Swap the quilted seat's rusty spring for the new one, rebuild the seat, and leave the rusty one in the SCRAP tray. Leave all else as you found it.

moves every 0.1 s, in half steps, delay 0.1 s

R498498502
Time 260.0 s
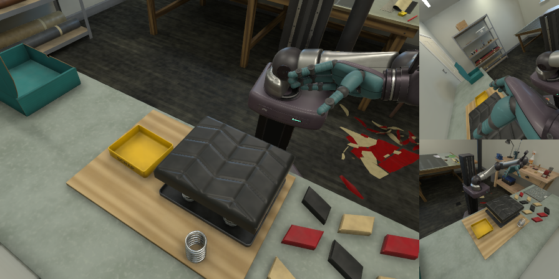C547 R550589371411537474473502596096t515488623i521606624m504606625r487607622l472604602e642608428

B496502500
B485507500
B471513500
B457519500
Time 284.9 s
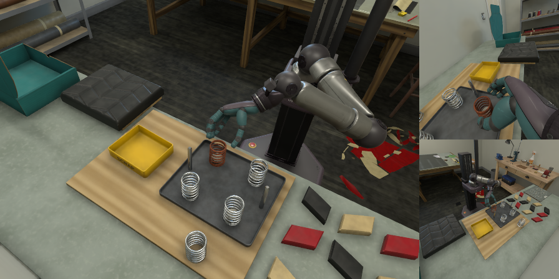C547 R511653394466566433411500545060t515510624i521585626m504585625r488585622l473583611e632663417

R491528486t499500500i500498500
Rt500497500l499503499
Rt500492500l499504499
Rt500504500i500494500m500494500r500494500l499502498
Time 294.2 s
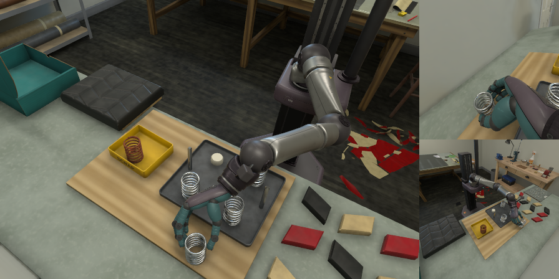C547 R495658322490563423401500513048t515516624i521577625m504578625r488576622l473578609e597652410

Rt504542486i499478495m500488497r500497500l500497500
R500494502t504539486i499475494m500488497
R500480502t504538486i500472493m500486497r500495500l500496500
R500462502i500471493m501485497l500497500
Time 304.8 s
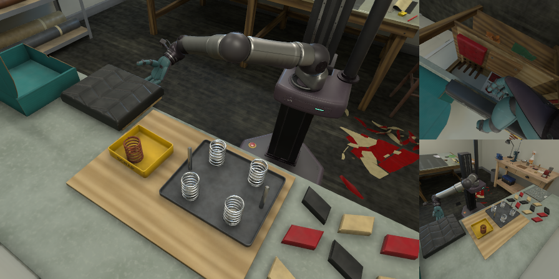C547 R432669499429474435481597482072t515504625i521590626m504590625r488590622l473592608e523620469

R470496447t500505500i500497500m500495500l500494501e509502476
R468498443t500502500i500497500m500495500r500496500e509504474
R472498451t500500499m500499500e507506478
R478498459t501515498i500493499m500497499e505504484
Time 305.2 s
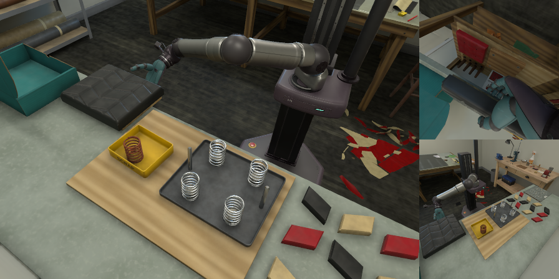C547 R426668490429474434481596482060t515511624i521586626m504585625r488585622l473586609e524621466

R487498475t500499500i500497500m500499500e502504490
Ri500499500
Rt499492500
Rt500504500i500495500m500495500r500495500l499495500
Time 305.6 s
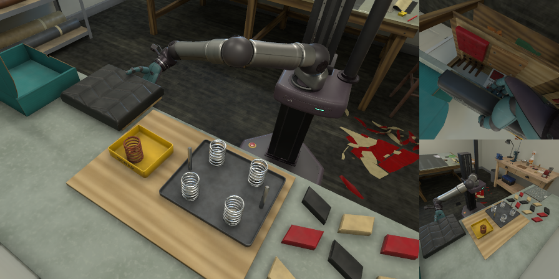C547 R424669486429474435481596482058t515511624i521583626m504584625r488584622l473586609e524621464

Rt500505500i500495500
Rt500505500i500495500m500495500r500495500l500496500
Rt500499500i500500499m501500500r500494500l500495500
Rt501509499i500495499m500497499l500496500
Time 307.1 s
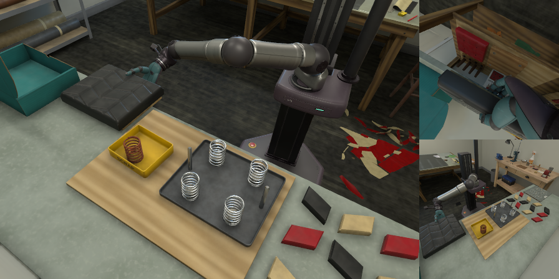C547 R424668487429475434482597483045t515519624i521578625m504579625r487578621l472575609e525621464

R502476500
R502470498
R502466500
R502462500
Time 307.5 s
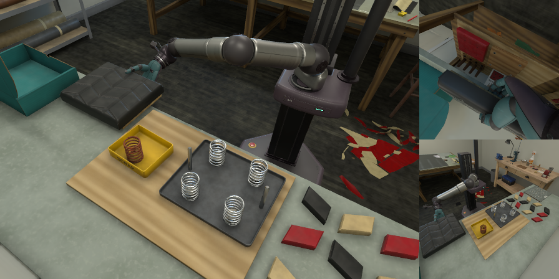C547 R424666487429476434482597484045t515519624i521579625m504579625r487578621l472575609e525619464

R502462500
R502466500e504490500
R502472500
R502482500
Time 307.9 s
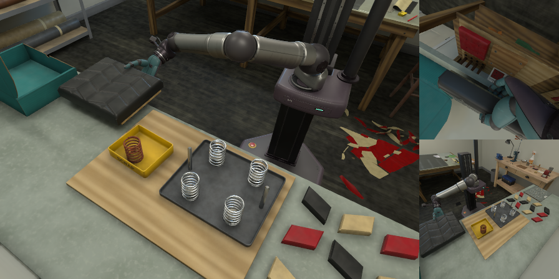C547 R424660487429476434482597484045t515519624i521578625m504579625r487578621l472575609e526616464

hold
hold
hold
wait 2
Rt503541484
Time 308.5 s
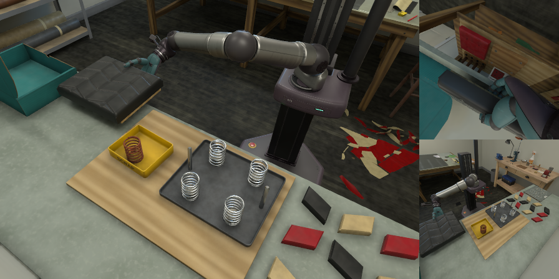C547 R424659487429476434482597484045t515519624i521578625m504579625r487578621l472575609e527616463

hold
hold
Rt504541485
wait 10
Rr500493500
hold
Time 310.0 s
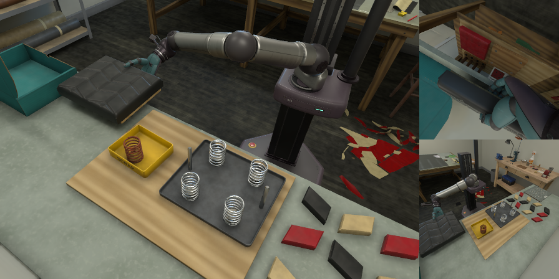C547 R424659487429476434482597484045t515519624i521579625m504579625r487579622l472575609e527616463

Rm501485496
Rr501492499
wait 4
Rl499497500
hold
hold
hold
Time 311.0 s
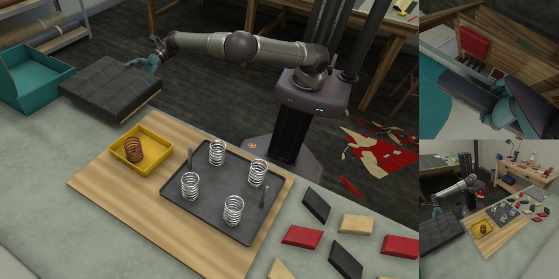C547 R424659487429476434482597484045t515519624i521578625m504579625r488579622l472575609e527616463

Rl500498500
hold
hold
Rl500497500
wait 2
R504492498r500493499
R514480491t505541485
R527466479
R548452458e540460458
R567446437e559450440
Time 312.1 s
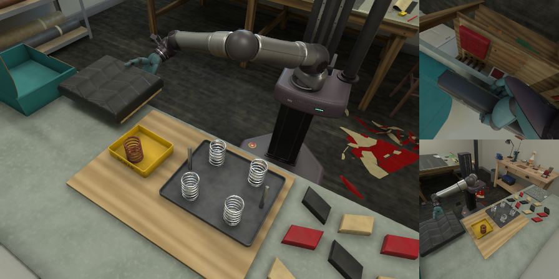C547 R426656485429476434482597484045t515519624i521579625m504579625r488579622l472575609e530612460

R581446421e575444429
R588448414e587440430
R590452412e593442432
R590456410e601446436
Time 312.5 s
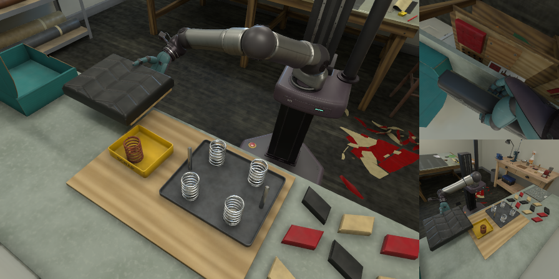C547 R439648471429476434482597484045t515519624i521579625m504579625r488578622l472575609e544602447

R592460408e607450443
R592464406m500486497e612452449
R592464406e618456455
R590466406e622458463
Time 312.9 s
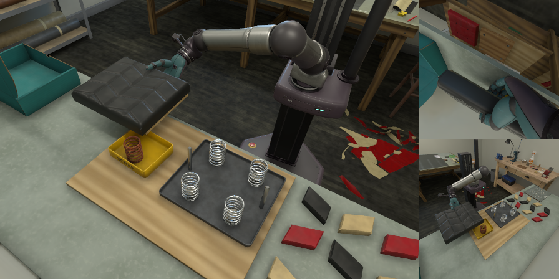C547 R455642455429476434482597484045t515519624i521579625m504579625r488578622l472575609e563594437

R590468406494500502500t504541485e627464472
R590472404e629468478
R592474404494500504500e633474486
R592476404494500504500e632478492
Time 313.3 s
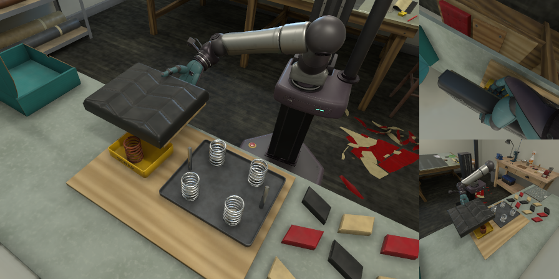C547 R470638439428476434482597484045t515519624i521579625m504579625r487578622l472575609e586588432

R592478406e632486498
R592480406e632492504
R594482406494500502500e630500510
R594484406e627506516
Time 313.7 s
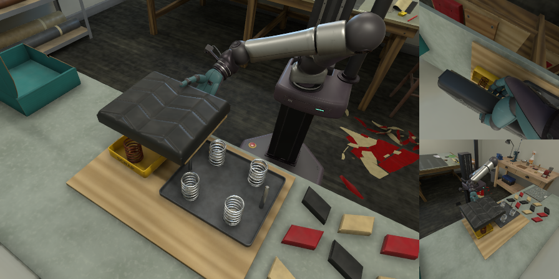C547 R485635422429475435481597483045t515519624i521579625m504579625r487578622l472575609e609586432

R596488408e623512519
R598492410494500502500e617518523
R600496412
R600500414
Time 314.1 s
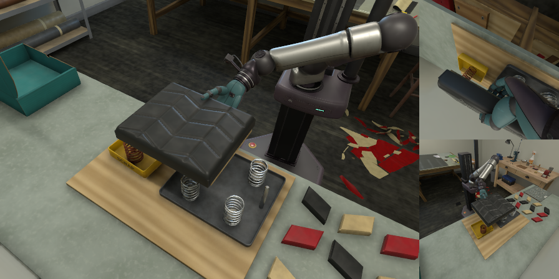C547 R501634406428474435481597482045t515519624i521579625m504579625r487578622l472575609e630587437

R598508420
R591514430t503541485
R572520447494500502500
R550522466
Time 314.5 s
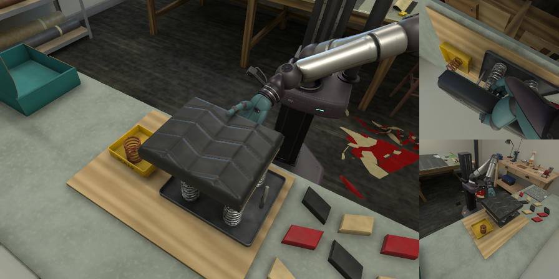C547 R518636392428474435481597482045t515519624i521579625m504579625r487579622l472575609e644591442

R525516485
hold
hold
R500496502
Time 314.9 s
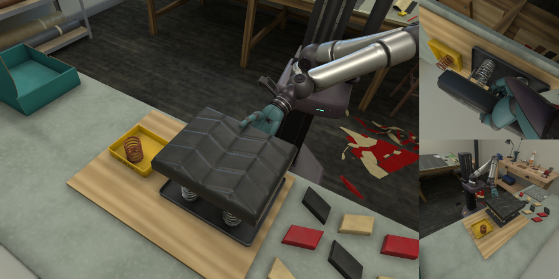C547 R523639389428474436481596482045t515519624i521579625m504579625r487579622l472575609e647594442

hold
hold
hold
hold
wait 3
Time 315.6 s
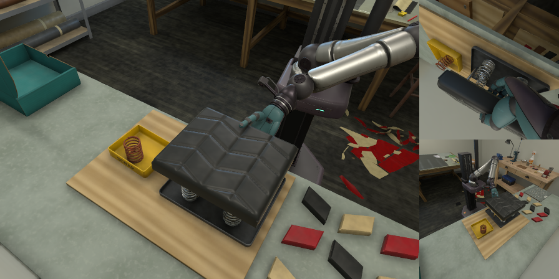C547 R523639389428474435481596482045t515519624i521579625m504579625r487579622l472575609e647594442

hold
hold
hold
hold
Rt504541485
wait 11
R500496502
R500502502
R500506504496498502500
R500510504
R500510504
R500510502
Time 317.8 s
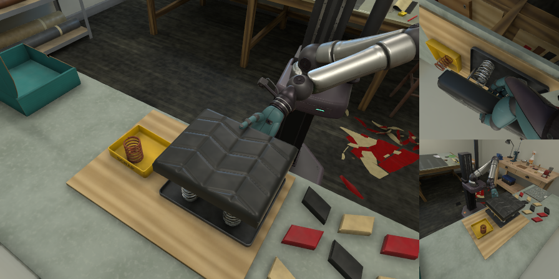C547 R523641389429474435481596482045t515519624i521579625m504579625r487579622l472575609e648596440

R500510502
R498508502
R498510502
R498510502
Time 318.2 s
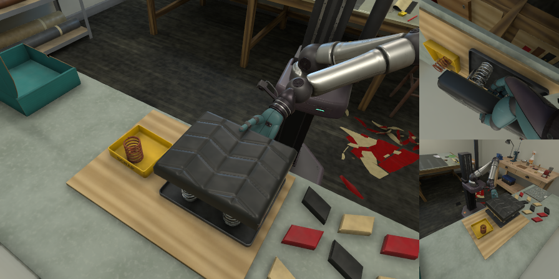C547 R523643389429474435481596482045t515519624i521579625m504579625r487579622l472575609e648598439

R500510502
R500510502
R500510502
R498510504
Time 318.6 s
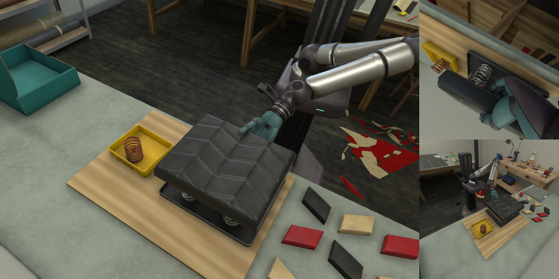C547 R523645389429474435481596482045t515519624i521579625m504579625r487579622l472575609e649601437

R498508504t502526493i500484497m501491498r500496500l500499500e509534482
Rt500505500i500497500m500498500r500499500l500499500e509530486
Rt500498500i500502500m500502500r500502500l500502500
Rt500497500i500503500m500503500r500504500l500504500
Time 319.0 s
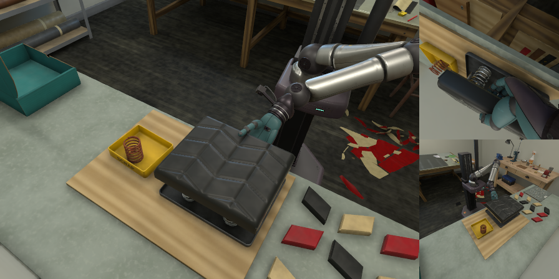C547 R523647389429473435481596481048t515517625i521580625m504580625r487579622l472576609e649604435

Rt500490499i500507500m500507500r500507500l499511500
Rt500489500i500508500m500508500r500508500l500508500
Rt500494500r500504500
Ri500499500m500499500r500499500l501502500
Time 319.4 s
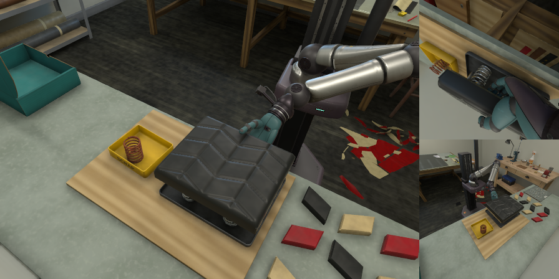C547 R523647389429472435480596480066t515508624i521588625m504588625r487588622l472586609e650605435

Rt500502500i500496500m500495500
Ri500496500
Ri500498500
hold
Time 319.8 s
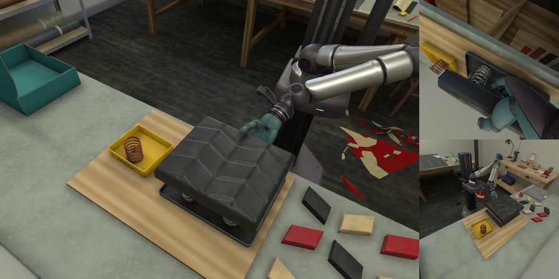C547 R523647389429472435480596480062t515509624i521585625m504585625r487586622l473587609e650605435

hold
hold
hold
R496500504
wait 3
R509498518t500496500i500503500m500504500r500503500l500502500
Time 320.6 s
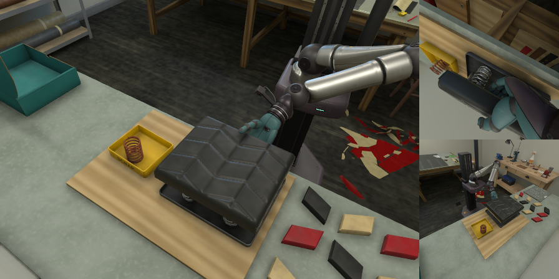C547 R523647389429472435480596480061t515509624i521585625m504584625r487586622l473587609e649605434

R519498535t500494500i500506500m500506500r500505500
R530498551i500505500l500503499
R535498562t501495500i500505500m500505500r500505499l500505498
R543496572t501485499i500514499m500515500r500512499l499514494
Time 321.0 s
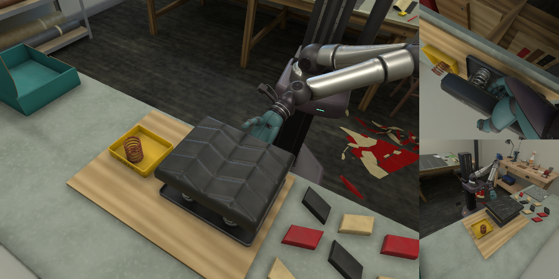C547 R526647395429472435480596480072t514504624i521590625m504590625r487590622l473589609e654604438

R548492584
R554484592r500508500
R556474597r500505500
R554458590i500501500
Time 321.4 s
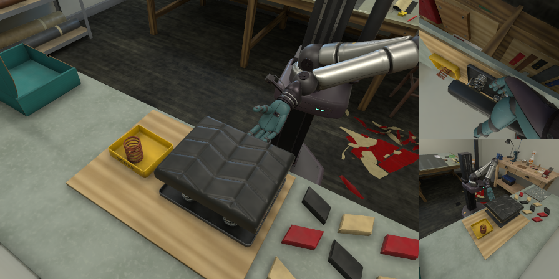C547 R535645408429472435481596480096t515489623i521603625m504604626r487602621l472602604e662600451

R547446578
R532444557
R518452537
R507470518
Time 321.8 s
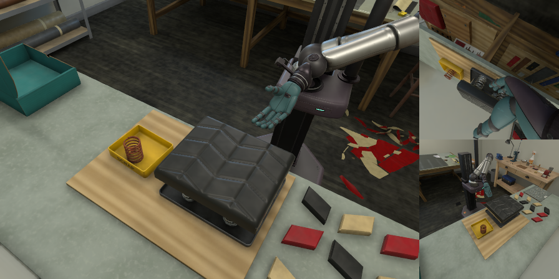C547 R543637421429472435481596480096t515489623i521604625m504604625r487605621l472602603e667591474

hold
hold
R498498500
hold
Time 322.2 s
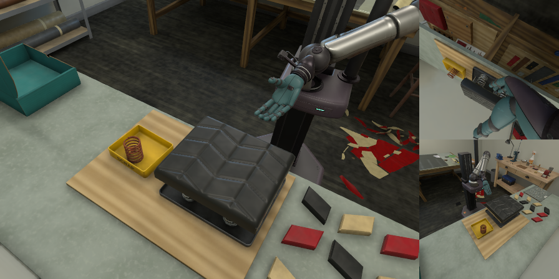C547 R544635422429472435481596480096t515489623i521604625m504604625r487605621l472602603e667590477

hold
hold
R498500500
hold
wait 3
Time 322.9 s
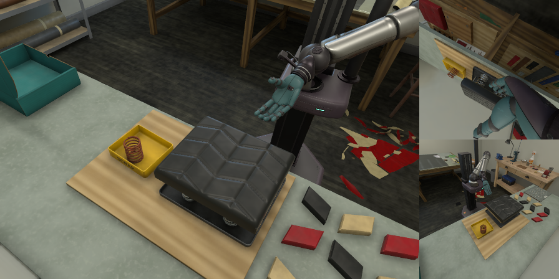C547 R544634422429472435480596480096t515489623i521604625m504604625r487605621l472602603e667590477

hold
hold
hold
hold
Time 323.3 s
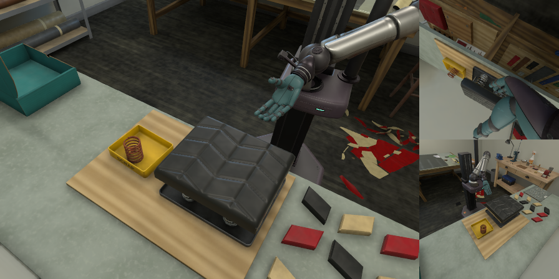C547 R544634422429472435480596480096t515489623i521604625m504604625r487605621l472602603e667590477

hold
hold
hold
hold
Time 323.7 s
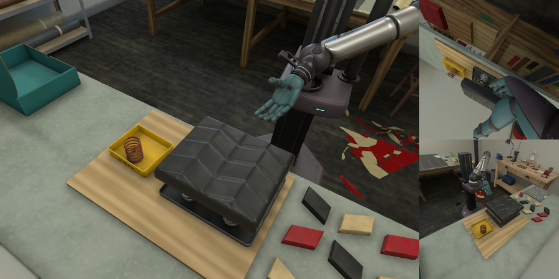C547 R544634422429472435480596480096t515489623i521604625m504604625r487605621l472602603e667590477

done
